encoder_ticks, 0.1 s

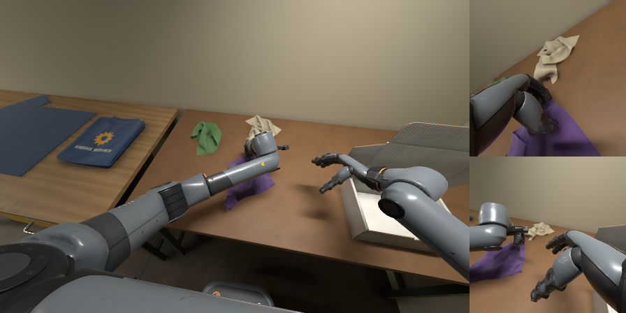R joints -12 69 -5 134 61 -39 48, 488 -219 165, 4 58 -82, 100 4 8, 89, tips 16 -6 124, 28 100 125, 6 100 125, -17 100 121. L joints 45 8 -54 67 5 -79 79, 654 -6 24, -1 -1 -100, -94 -35 1, 42, tips 17 -17 123, 26 -76 124, 6 -76 125, -15 -76 121. Torso joints 712. Base. Head 9 49. Camera 127 12 624, 65 10 -75, 15 -99 0
1907,2830,1987,3574,2745,1600,2598,89,16,-6,124,28,100,125,6,100,125,-17,100,121,2560,2144,1438,2810,2108,1154,2952,42,17,-17,123,26,-76,124,6,-76,125,-15,-76,121,712,0,0,2048,2146,2603

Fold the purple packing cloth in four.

1906,2830,1987,3574,2744,1600,2598,89,17,-6,124,29,100,125,6,100,125,-17,100,122,2559,2142,1436,2803,2106,1161,2954,42,17,-17,123,26,-76,124,6,-76,125,-15,-76,121,712,0,0,2048,2147,2603
